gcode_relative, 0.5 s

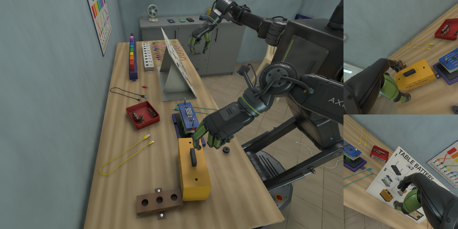R 381 -323 226, 0 2 -100, 100 -1 0, 36, tips 15 21 124, 23 72 125, 7 72 125, -10 40 66, -21 40 59. L 501 221 188, 1 -1 -100, -100 -1 -1, 75, tips 15 -2 124, 24 -92 126, 6 -92 126, -10 -40 66, -21 -39 60. Base. Camera 671 503 566, -13 -73 -67, -98 18 0

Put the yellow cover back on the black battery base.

T1 G91 G1 X0.1 Y0.2 Z0.0 A0.0 B0.0 C0.0 S36.3
T2 G91 G1 X-1.6 Y23.4 Z-26.5 A-0.1 B-0.1 C-0.1 S74.4
